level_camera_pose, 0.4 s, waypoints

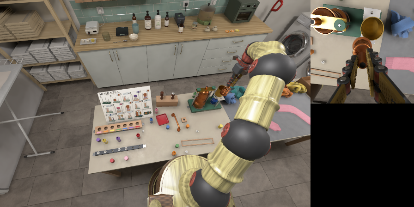R 546 728 632, 0 100 -2, 95 1 33, 16. Base. Camera 1895, 0 84 54, 100 0 0
R636682408500600498595501533016 B500500500

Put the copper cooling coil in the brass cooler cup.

R640682422500600499595501532000
